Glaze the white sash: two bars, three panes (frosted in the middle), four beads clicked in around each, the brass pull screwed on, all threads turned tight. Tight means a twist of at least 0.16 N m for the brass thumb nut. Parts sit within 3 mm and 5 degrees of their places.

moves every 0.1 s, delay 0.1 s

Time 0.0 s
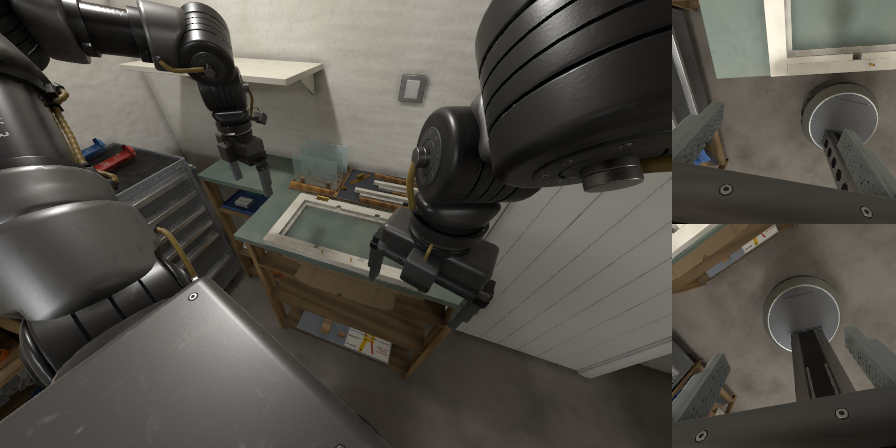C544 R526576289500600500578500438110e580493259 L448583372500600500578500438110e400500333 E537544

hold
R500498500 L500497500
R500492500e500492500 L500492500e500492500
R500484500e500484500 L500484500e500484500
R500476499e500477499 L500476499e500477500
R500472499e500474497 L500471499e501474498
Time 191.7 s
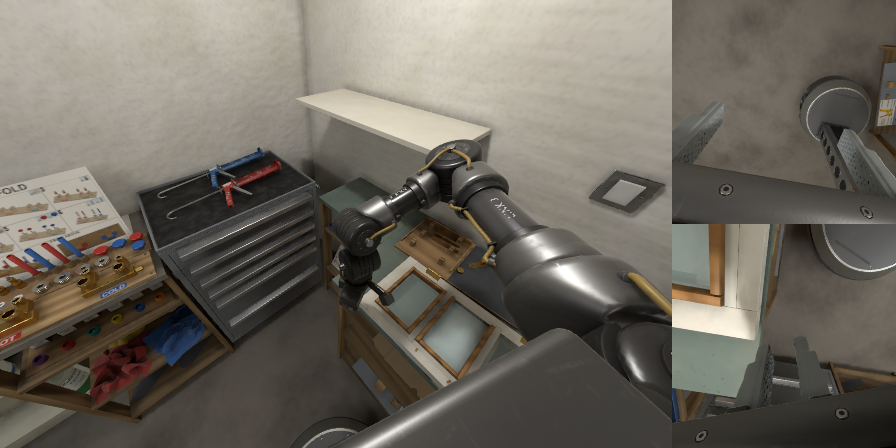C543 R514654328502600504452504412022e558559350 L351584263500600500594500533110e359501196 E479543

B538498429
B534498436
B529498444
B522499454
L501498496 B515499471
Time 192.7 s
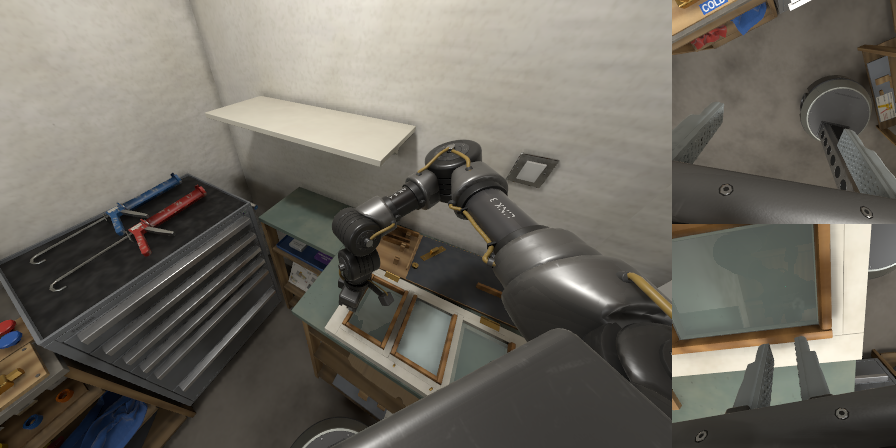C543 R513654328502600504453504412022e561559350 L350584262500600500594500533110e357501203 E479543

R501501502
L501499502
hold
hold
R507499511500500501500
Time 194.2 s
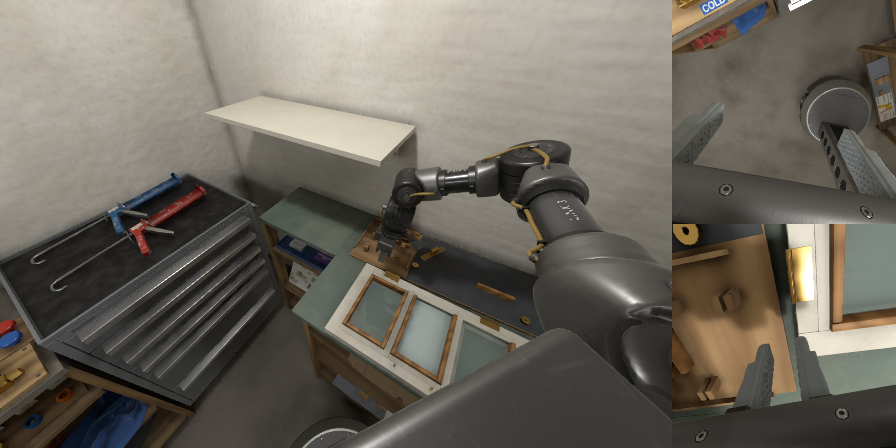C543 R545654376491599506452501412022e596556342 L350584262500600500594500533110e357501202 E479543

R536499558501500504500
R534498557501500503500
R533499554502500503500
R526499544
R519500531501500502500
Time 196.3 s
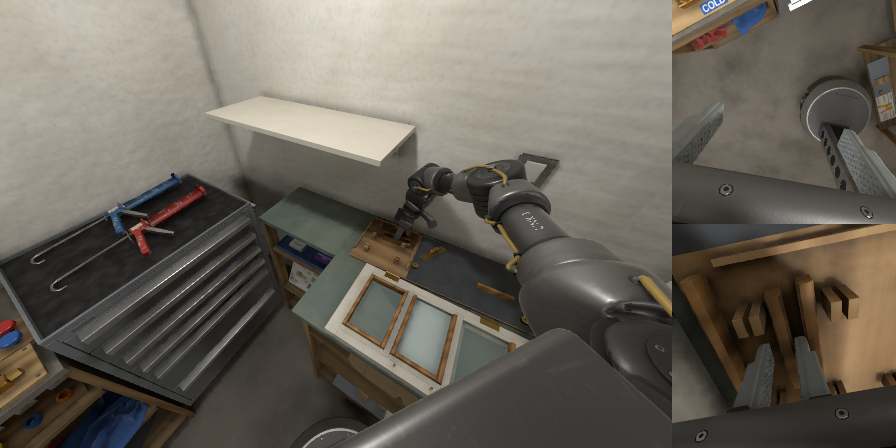C543 R564665406484598508452500412022e585567345 L350584262500600500594500533110e357501202 E479543

hold
hold
hold
hold
R500498499
R501487499
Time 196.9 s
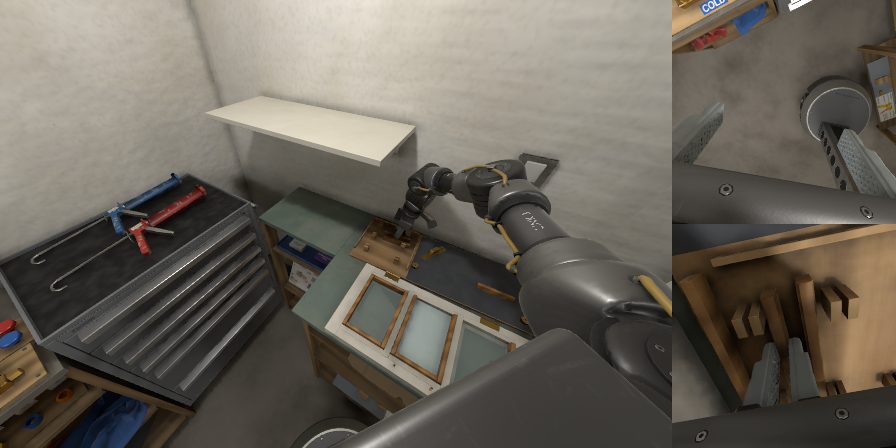C543 R564665406484598508452500412011e585567345 L350584262500600500594500533110e357501202 E479543

R501475497500504500500
R502468489500514500500
R503472479500525500500
R505483471500535500500e541487483
R506494468500539500500
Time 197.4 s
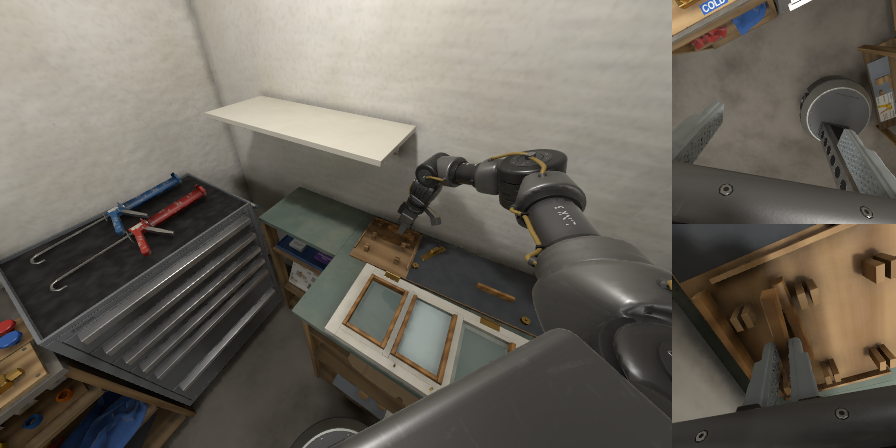C543 R565653401487598512433500426011e596560342 L350584262500600500594500533110e357501202 E479543

R506501466500541500500
R505501466500541500500
R505502465499542500500
R505501465499542500500
R506501465499542500500
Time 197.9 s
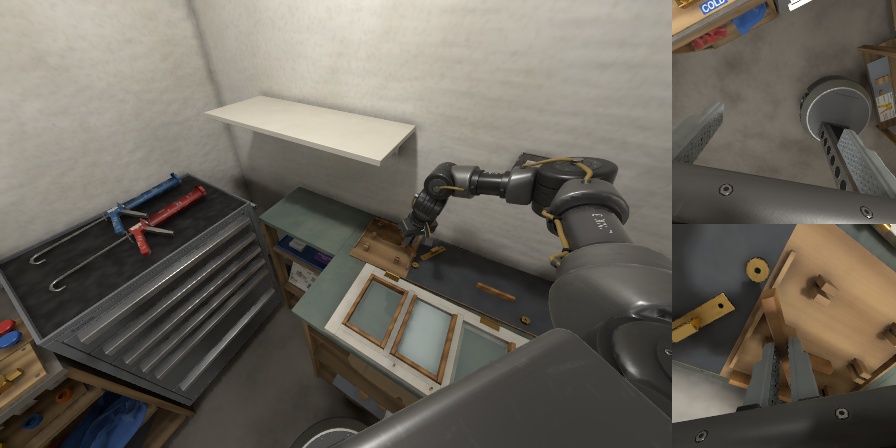C543 R568653382500598518400501495011e611560333 L350584262500600500594500533110e357501202 E479543

R506502465500542500500e506502496
R507502465500542500500e505500497
R506502464500542500500e502499499
R505501464499542500500e499493502
R505501464499543500500e496489504
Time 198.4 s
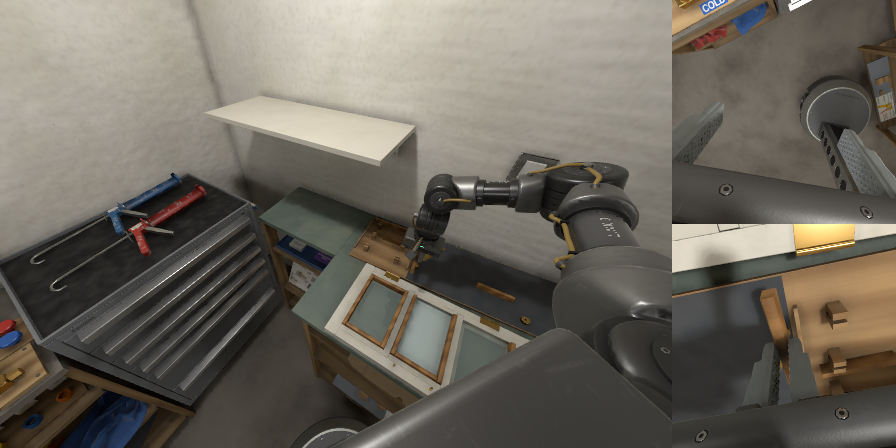C543 R570654366510598515416500555011e613561332 L350584262500600500594500533110e357501202 E479543

R505501463499543500500e495486505
R505501463500542500500e497490503
R506501463500542500500e499495501
R505501463499543500500e500494501
R505502463499542500500e501496500
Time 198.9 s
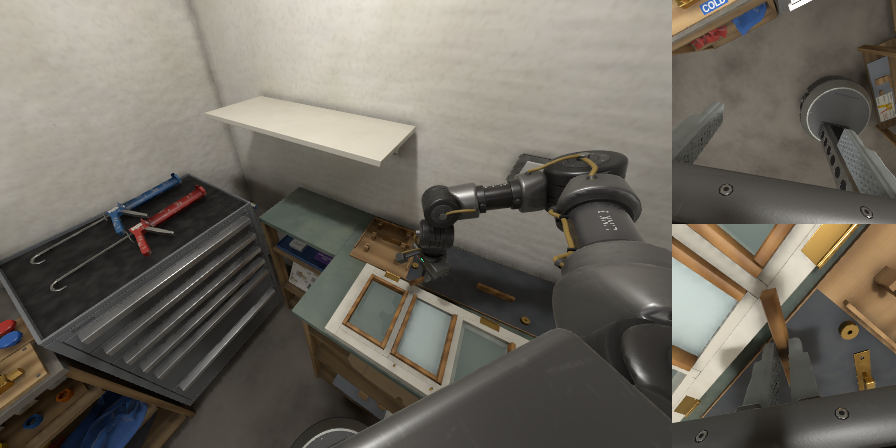C543 R572654348517598505474500597011e611556333 L350584263500600500594500533110e357501202 E479543

R504501464500542500500e504497498
R504501464500541500500
R503500466499539500500
R503501472499532500500
R502501480500523500500
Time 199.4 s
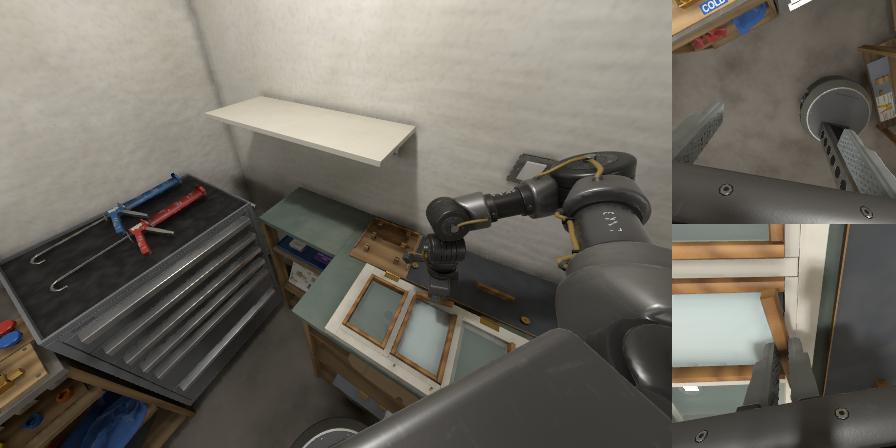C543 R574655330516598492541500591011e614556332 L350585263500600500594500533110e357501202 E479543

R501501489500512500500
R500500496
hold
R500499501500500500500
hold
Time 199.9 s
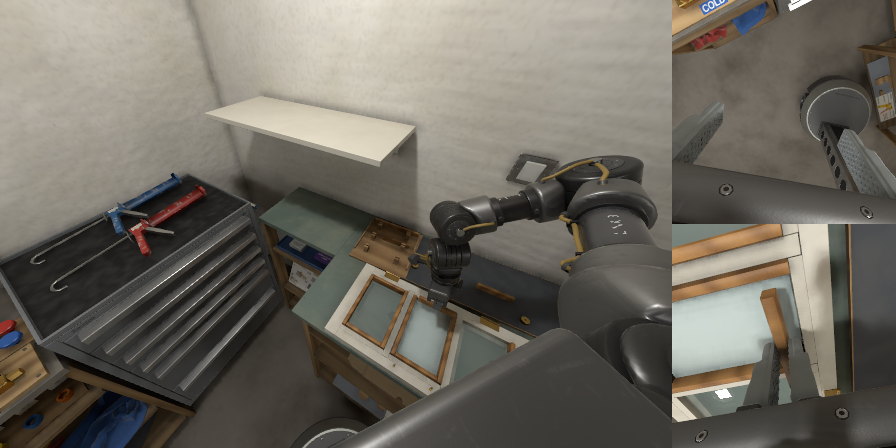C543 R574655326515598490555500584011e616557330 L350585262500600500594500533110e357501202 E479543

R501502502499501499500
R502507504496501498500
R503509505495501497500
R502509505496500497500
R501506504
R499503503
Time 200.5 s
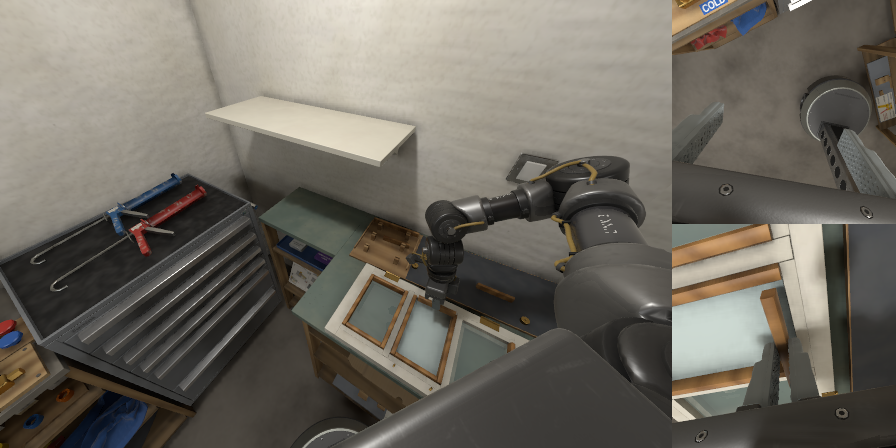C543 R575658328518597484556503583011e613559332 L350584262500600500594500533110e357501202 E479543

R499503502501500501500
R500506501502500504500
R501508500503500505500
R502509501
R502510501
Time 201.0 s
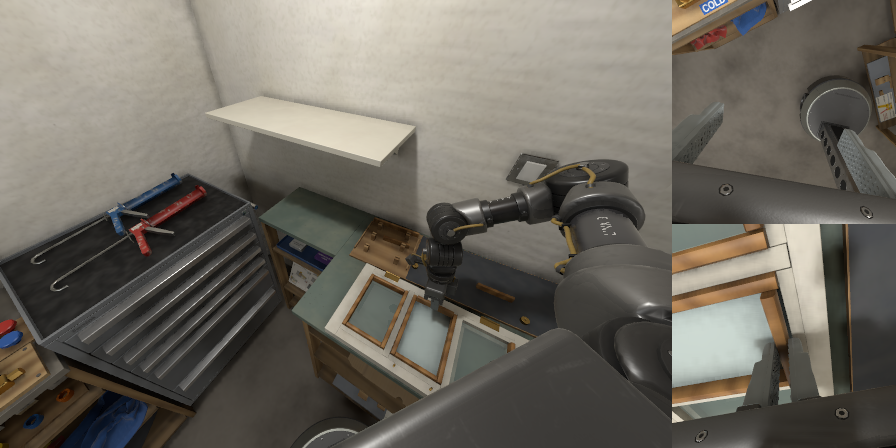C543 R575661329515598486556503583011e614560331 L350585263500600500594500533110e357501202 E479543

R501513501
R500512500
hold
R500510500500500501500
hold
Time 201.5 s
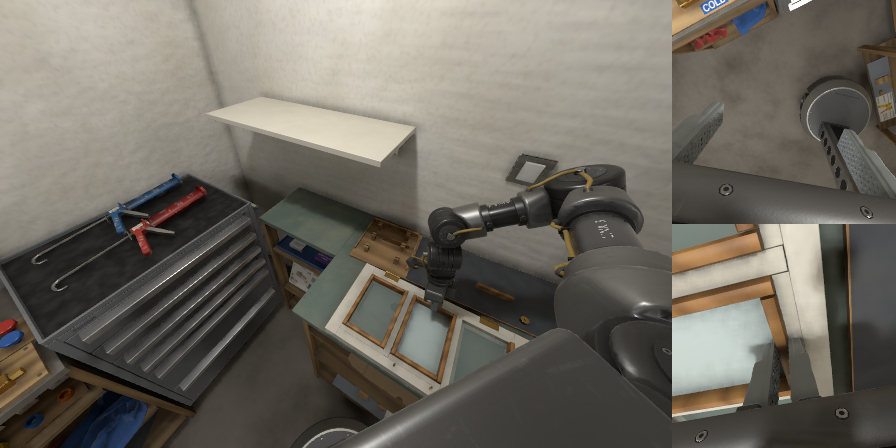C543 R576664331515598488555502583011e615562331 L351585263500600500594500533110e357501203 E479543

hold
R500504499
R500499499
hold
R500498499
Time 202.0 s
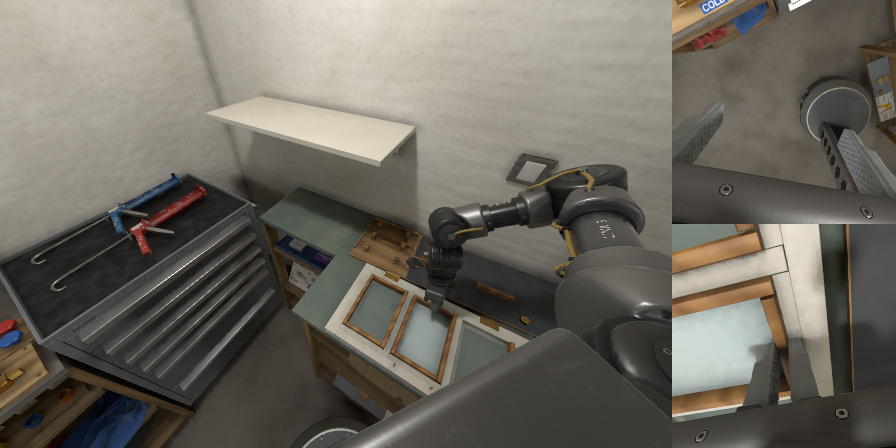C543 R576664330514598487555502583011e615562330 L350585263500600500594500533110e357501202 E479543

hold
hold
hold
R500498500500500500511
hold
hold
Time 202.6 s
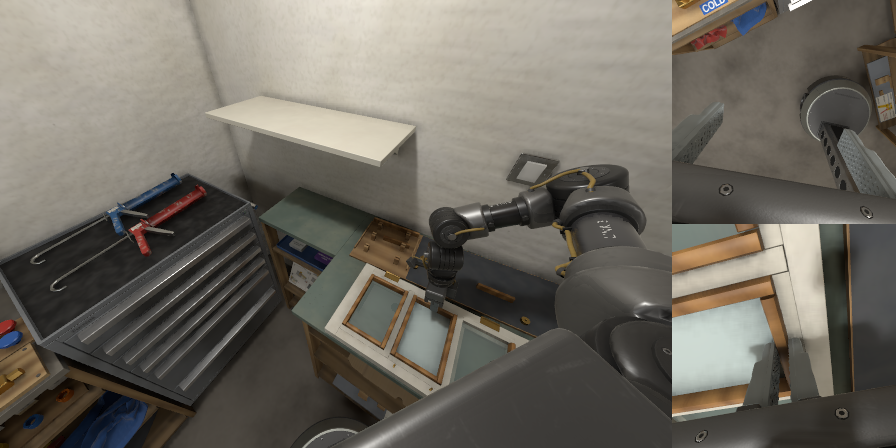C543 R575664329514598487555503583011e615562330 L350584262500600500594500533110e357501202 E479543

hold
hold
hold
R500495502
R500484506501500500500e501489500
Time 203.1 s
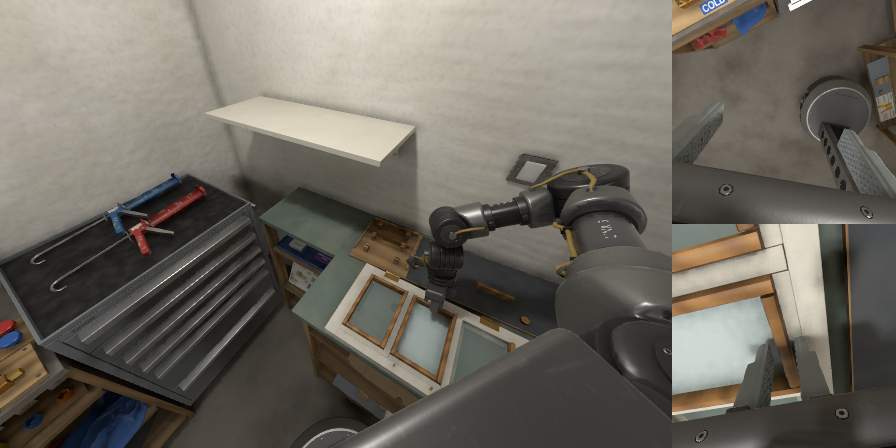C543 R575663329514598487555503583022e615562330 L350584262500600500594500533110e357501202 E479543

R499479519503500500500e500484501
R497481538506499500500e494485505
R496487552508498499500
R496491559510498499500
R496492561510498499500
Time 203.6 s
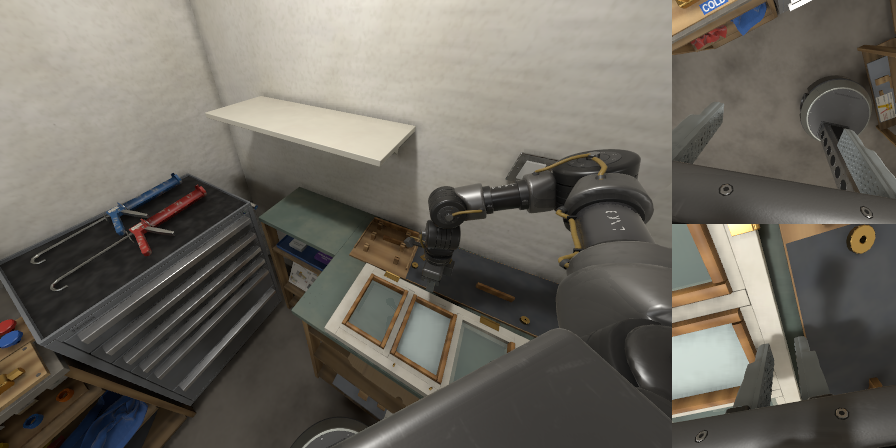C543 R575655346515599496554495584022e614555332 L350584263500600500594500533110e357501202 E479543

R496491562510498499500
R496491561511498498500e482494511
R496491561511499498500e480495512
R495491561511499499500e480495511
R495491561510499499500e479498511
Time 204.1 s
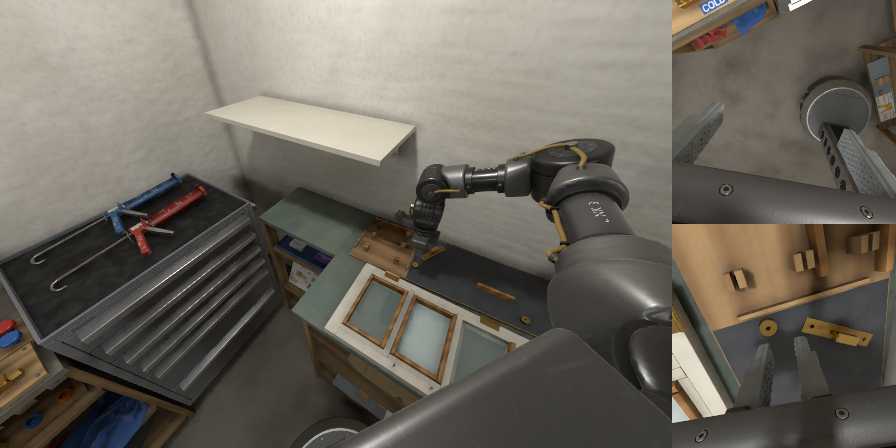C543 R573650379518597515551478583022e604553338 L350584263500600500594500533110e357501202 E479543

R496492560511499499500e478500511
R496491559511499499500e477501511
R497492550509499499500e478501510
R497493539507499499500
R498496524505499499500
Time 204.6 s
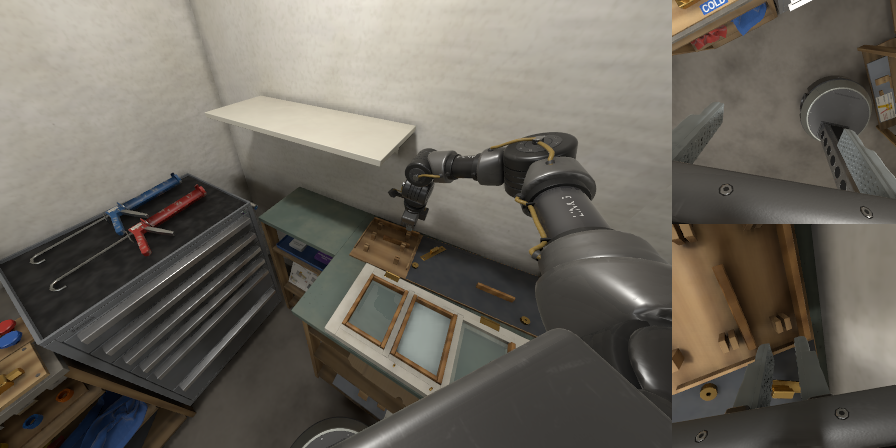C543 R572646405519594529550465580022e593553343 L350584262500600500594500533110e357501202 E479543

R499499510
R500500502501500500500
hold
hold
hold
